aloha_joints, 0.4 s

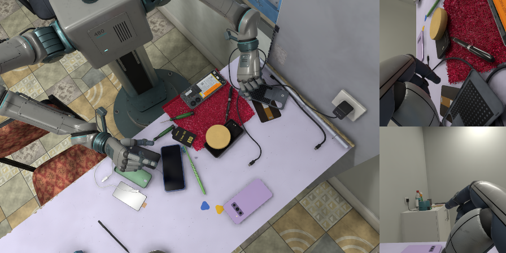R joints 151 41 15 125 -62 50 19, 569 -72 163, 43 80 -42, 79 -11 60, 59, tips 15 -6 122, 15 100 120, 6 37 87, -8 31 79, -18 32 70. L joints 156 -12 -35 126 -99 59 1, 502 332 57, 40 31 -86, -61 79 0, 54, tips 15 3 122, 15 -97 120, 7 -36 87, -9 -31 79, -18 -32 70. Torso joints 596. Camera 850 3 971, -34 7 -94, 48 87 -11
[2.725, -0.212, -0.611, 2.198, -1.721, 1.032, 0.026, 0.58, 0.015, 0.003, 0.122, 0.015, -0.097, 0.120, 0.007, -0.036, 0.087, -0.009, -0.031, 0.079, -0.018, -0.032, 0.070, 2.628, 0.713, 0.256, 2.190, -1.077, 0.878, 0.335, 0.64, 0.015, -0.006, 0.122, 0.015, 0.100, 0.120, 0.006, 0.037, 0.087, -0.008, 0.031, 0.079, -0.018, 0.032, 0.070, 0.596]

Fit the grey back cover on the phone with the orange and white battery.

[2.706, -0.197, -0.604, 2.216, -1.650, 1.015, -0.055, 0.59, 0.015, 0.003, 0.122, 0.015, -0.097, 0.120, 0.007, -0.036, 0.087, -0.009, -0.031, 0.078, -0.017, -0.032, 0.070, 2.628, 0.713, 0.256, 2.190, -1.077, 0.878, 0.335, 0.64, 0.015, -0.006, 0.122, 0.015, 0.100, 0.120, 0.006, 0.037, 0.087, -0.008, 0.031, 0.078, -0.018, 0.032, 0.071, 0.596]
